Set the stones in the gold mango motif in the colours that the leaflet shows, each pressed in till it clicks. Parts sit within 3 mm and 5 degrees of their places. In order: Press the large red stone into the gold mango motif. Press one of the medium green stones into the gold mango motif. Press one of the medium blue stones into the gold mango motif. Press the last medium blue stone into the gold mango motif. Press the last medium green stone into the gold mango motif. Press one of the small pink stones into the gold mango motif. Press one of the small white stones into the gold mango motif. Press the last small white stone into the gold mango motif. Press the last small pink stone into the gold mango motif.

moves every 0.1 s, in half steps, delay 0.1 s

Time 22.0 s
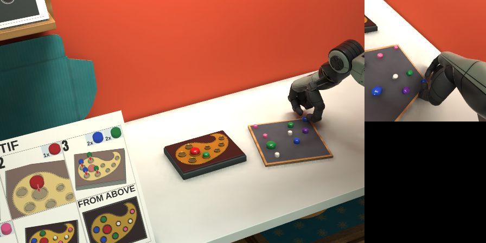C530 R574717615501600500452501588008t522537629i524575630m508553590r487549579e647669526

R500504500i500495500
Rt500502500i501495500
Rt500499499i500499499
Rt501501498i501497498m500500497r500500498
Rt501502498m500499496r500500496
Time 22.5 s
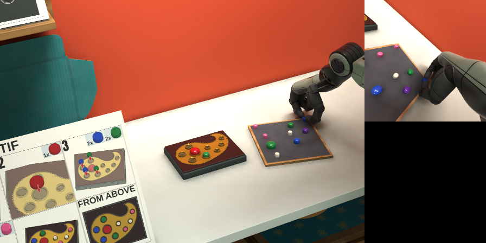C530 R574718615500600500452500588002t522540629i524570631m508553590r487549579e647669525

Rt500504498i500496499
R498498501t500505498i500496499m500500496r500500497
R492486497m500500496r500500497
R483474493500498500500t501506498i501495498m500500496r500500497
R460464482500496500500t501505498i501496498m500500496r500501497
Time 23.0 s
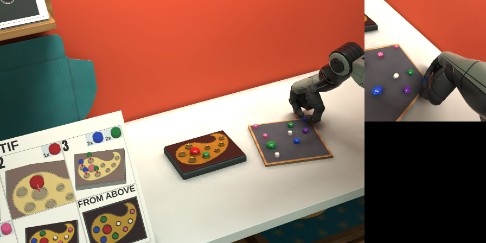C530 R573717615500600500452500588002t522540628i524570631m508552583r487549574e647669525

R434462470500494500500t501503499i501497499r500501497
R417468463500492500500m500501498r500501498
R411474459500492500500t500504498i500496498
R409480460500492500500m500501499r500501499
R408484458498492501500t501505498i501495498m500501498r500501498
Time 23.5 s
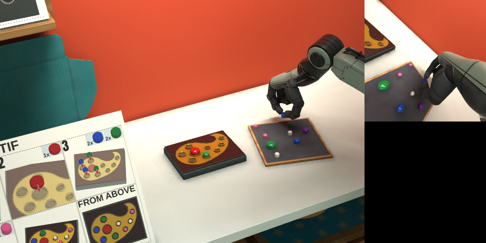C530 R555708606500600501447499585002t522540629i524570631m508553579r487550570e639668528

R408486458498492501500t501506498i501494497
R407490456500492500500t501507497m500500498
R406492457500492500500r500501499
R406494457499490503500m500500499
R408496458499490503500
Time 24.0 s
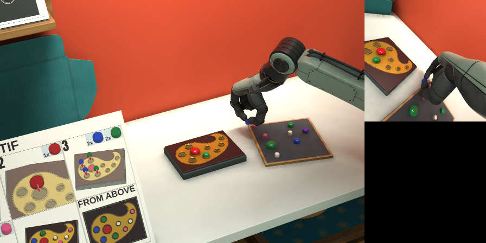C530 R529705594501600500441500581003t522540629i524570631m508554576r487551568e624662531

R408496458501492502500
R408498458501492502500
R408504458500492500500
R408508458498492501500
R412510461499492503500
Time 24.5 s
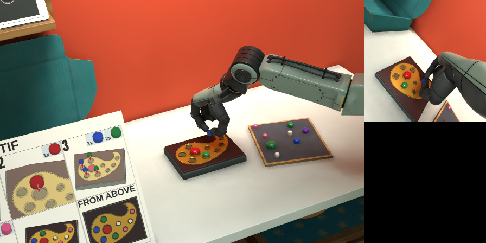C530 R503705583501600500434501575003t522540629i524570631m508554576r487552568e605653532

R431518469
R452522479501496502500
R477522489
R495516498
Rt501506498i501495497
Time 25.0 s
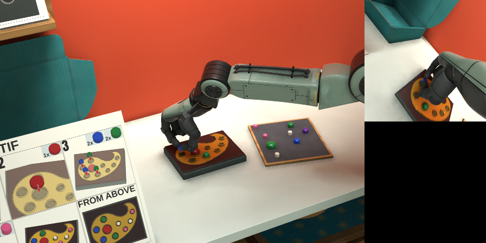C530 R486710575501600500431501572003t522540629i524570631m508554576r487552568e591642532

R501502502t501504499i501496498
Rt500503499i500497498m500500502r500499502
Rm500499503r500498503
Rt501504498i501496498m500499504
R504504503t501507497i501494497m500500502
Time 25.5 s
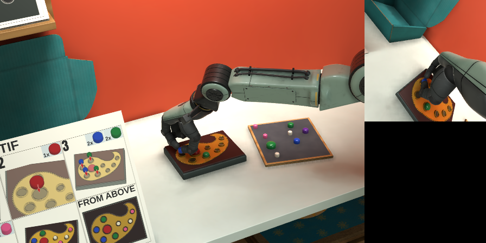C530 R486711575500600500431500572003t522540629i524570631m508553578r487551569e592643532

R504508503t501509496i502492496m500501499r500501499
R501512502m500501497r500501498
R501512502t501510496i502491496
R500512500i501491496m500500498r500501498
R500514500
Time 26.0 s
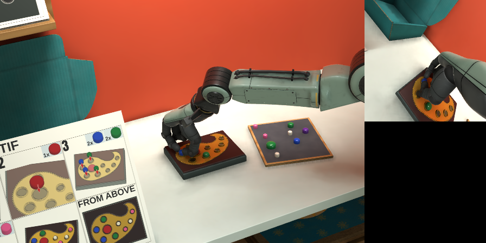C530 R486714575500600500431500572002t522540629i525570631m508554577r487551569e591642532

R502524499t501512494i501490495
R502532499t502514493i502488494
Rt502516492i502487493
R504526498t503518492i503485492
Rt503519491i503484491
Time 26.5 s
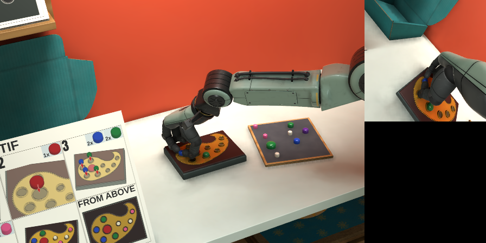C530 R486715575499600501431499572003t522539628i524569630m508554576r486552567e590641532

R504526500499500498500t503520491i503483491
R502526499i502483491
hold
hold
R503514501t504519492i502484492
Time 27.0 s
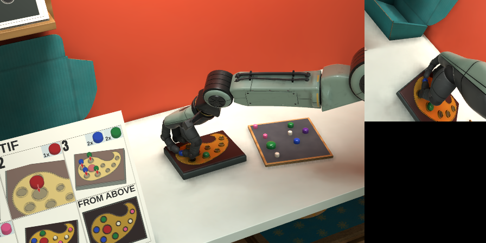C530 R486715575499600501431499572003t520539628i526569630m508554576r486552567e591642532

R504502500t504517493i502486493
R505494502t504515494i503487494
R504490500t503514494i502488494
R502490499t502511495i500490495
Rt501507496i500493495m500501499r500500499
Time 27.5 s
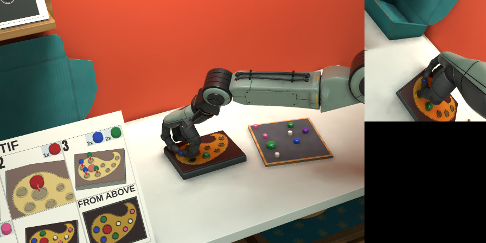C530 R486714575500600500431500572002t522541629i526570632m508554576r486552567e592643532

Rt501508496i501492495
Rt501509495i502491494
R503494501t500507497i501492496
R507484501t500503499i501497499
R514474502t500499500i500501500
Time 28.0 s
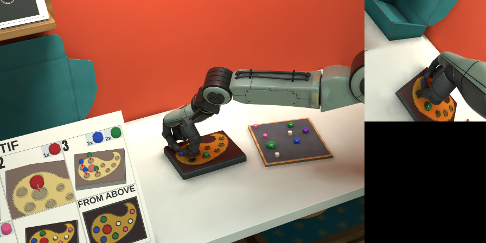C530 R486713576500600500431500572002t522541629i524569631m508555575r487552566e592643532

R537472507500498500500t500496501i499506501m500499503r500499503
R554472511500494500500t500493500i499508500m500498508r500498506
R571476514499492498500i499506500m500498509r500499507
R585480514499492498500t500498500m500499509r500499507
R595486516499490498500i500501500m500500506r500499506
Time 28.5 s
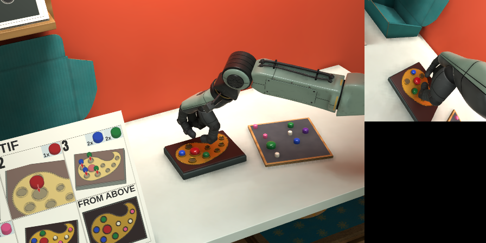C530 R500705578500600501428499569008t522536629i524575631m508552584r487550573e604652531

R597492517499490498500r500498505
R597496517499490498500m500500502r500499503
R597498517499490498500
R600502518499492498500
R600504518499492498500
